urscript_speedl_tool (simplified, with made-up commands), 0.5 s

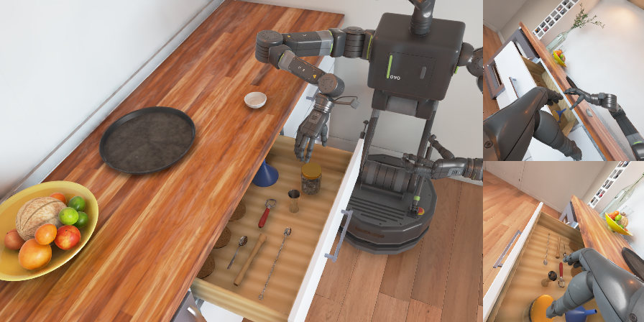R 160 1010 1011, 0 99 -14, -67 -11 -73, 95, tips 15 -8 124, 21 101 126, 4 103 126, -12 103 122, -27 98 106. L 468 951 932, -57 0 82, 82 1 57, 96, tips 15 12 123, 21 -106 124, 4 -106 125, -13 -107 122, -28 -104 102. Camera 1254, -6 71 70, 100 9 0

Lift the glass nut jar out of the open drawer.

right: speedl(in_tool([-0.040, -0.046, 0.014, 0.14, -0.17, 0.37]), a=5)
right: rq_move(2)
right: set_thumb([0.000, 0.000, 0.000])
right: set_index([0.000, 0.000, 0.000])
right: set_middle([0.000, 0.000, 0.000])
right: set_ring([0.000, 0.000, 0.000])
right: set_little([0.000, 0.000, 0.000])
left: speedl(in_tool([0.000, 0.001, 0.000, 0.00, 0.00, 0.00]), a=5)
left: rq_move(0)
left: set_thumb([0.000, 0.000, 0.000])
left: set_index([0.000, 0.000, 0.000])
left: set_middle([0.000, 0.000, 0.000])
left: set_ring([0.000, 0.000, 0.000])
left: set_little([0.000, 0.000, 0.000])
